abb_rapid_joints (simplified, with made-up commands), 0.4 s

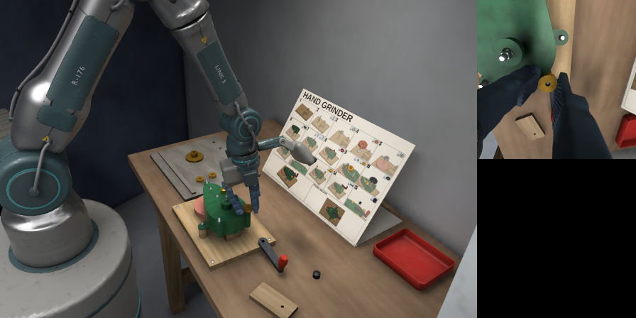R joints 26 28 127 -6 17 109, 435 -209 111, 11 -9 -99, 77 -63 14, 23. Torso joints 257. Base. Camera -213 -674 759, 66 52 -54, 62 -78 1
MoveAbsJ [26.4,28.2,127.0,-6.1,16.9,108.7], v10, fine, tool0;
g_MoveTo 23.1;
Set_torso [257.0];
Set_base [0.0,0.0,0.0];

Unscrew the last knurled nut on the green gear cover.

MoveAbsJ [28.5,28.3,126.8,13.3,17.9,44.6], v200, fine, tool0;
g_MoveTo 9.6;
Set_base [0.1,-0.2,0.0];
